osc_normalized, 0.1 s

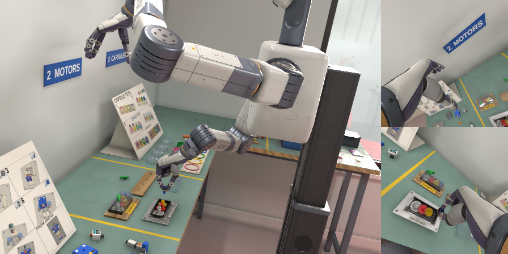R 374 33 87, 1 1 -100, 100 -1 1, 2, tips 15 34 124, 17 56 125, 7 44 65, -10 42 57, -22 41 52. L 568 126 515, 0 0 -100, -100 0 0, 96, tips 15 12 123, 21 -106 124, 4 -106 125, -13 -107 122, -28 -104 102. Camera 133 1205 688, 14 -94 -30, -97 -19 13

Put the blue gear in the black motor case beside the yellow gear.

[-0.002, 0.001, -0.024, 0.000, 0.000, 0.000, 1.00, 0.000, 0.000, 0.000, 0.000, 0.006, 0.000, 0.001, 0.001, 0.011, 0.001, -0.008, 0.007, 0.004, -0.006, 0.007, 0.000, 0.000, 0.000, 0.000, 0.000, 0.000, -1.00, 0.000, 0.000, 0.000, 0.000, 0.000, 0.000, 0.000, 0.000, 0.000, 0.000, 0.000, 0.000, 0.000, 0.000, 0.000]
